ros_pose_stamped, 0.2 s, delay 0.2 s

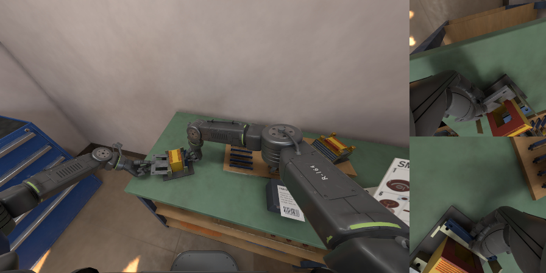R 528 88 898, -16 70 -70, 12 -69 -72, 1, tips 13 33 104, 21 46 105, 6 46 105, -9 36 47, -18 35 43. L 491 249 903, 23 -97 -5, 11 -2 99, 1, tips 13 -32 105, 21 -44 106, 6 -46 105, -9 -36 47, -18 -35 42. Base. Head 0 46. Camera 136 2 1461, 69 0 -72, 0 -100 0
right_pose: {position: {x: 0.5276, y: 0.0880, z: 0.8980}, orientation: {x: -0.917, y: -0.087, z: 0.050, w: 0.386}}
right_gripper: {position: 0.0006}
right_thumb: {thumb_x: 0.0126, thumb_y: 0.0329, thumb_z: 0.1041}
right_index: {index_x: 0.0206, index_y: 0.0459, index_z: 0.1053}
right_middle: {middle_x: 0.0060, middle_y: 0.0462, middle_z: 0.1050}
right_ring: {ring_x: -0.0088, ring_y: 0.0355, ring_z: 0.0470}
right_little: {little_x: -0.0184, little_y: 0.0354, little_z: 0.0430}
left_pose: {position: {x: 0.4907, y: 0.2494, z: 0.9031}, orientation: {x: 0.714, y: 0.118, z: 0.045, w: 0.689}}
left_gripper: {position: 0.0005}
left_thumb: {thumb_x: 0.0131, thumb_y: -0.0319, thumb_z: 0.1048}
left_index: {index_x: 0.0206, index_y: -0.0442, index_z: 0.1060}
left_middle: {middle_x: 0.0060, middle_y: -0.0459, middle_z: 0.1049}
left_ring: {ring_x: -0.0090, ring_y: -0.0361, ring_z: 0.0471}
left_little: {little_x: -0.0185, little_y: -0.0351, little_z: 0.0424}
base: {forward: 0.0000, left: 0.0000, turn_left: 0.000}
head: {pan: 0.000, tilt: 0.800}

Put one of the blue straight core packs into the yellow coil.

right_pose: {position: {x: 0.5260, y: 0.0971, z: 0.8960}, orientation: {x: -0.914, y: -0.114, z: 0.063, w: 0.384}}
right_gripper: {position: 0.0000}
right_thumb: {thumb_x: 0.0145, thumb_y: 0.0468, thumb_z: 0.0985}
right_index: {index_x: 0.0185, index_y: 0.0381, index_z: 0.1022}
right_middle: {middle_x: 0.0049, middle_y: 0.0383, middle_z: 0.1012}
right_ring: {ring_x: -0.0089, ring_y: 0.0357, ring_z: 0.0467}
right_little: {little_x: -0.0180, little_y: 0.0354, little_z: 0.0431}
left_pose: {position: {x: 0.4891, y: 0.2403, z: 0.9019}, orientation: {x: 0.708, y: 0.135, z: 0.060, w: 0.690}}
left_gripper: {position: 0.0000}
left_thumb: {thumb_x: 0.0164, thumb_y: -0.0519, thumb_z: 0.0968}
left_index: {index_x: 0.0170, index_y: -0.0331, index_z: 0.1017}
left_middle: {middle_x: 0.0050, middle_y: -0.0387, middle_z: 0.1017}
left_ring: {ring_x: -0.0091, ring_y: -0.0364, ring_z: 0.0471}
left_little: {little_x: -0.0180, little_y: -0.0347, little_z: 0.0427}
base: {forward: 0.0000, left: 0.0001, turn_left: 0.000}
head: {pan: 0.002, tilt: 0.799}
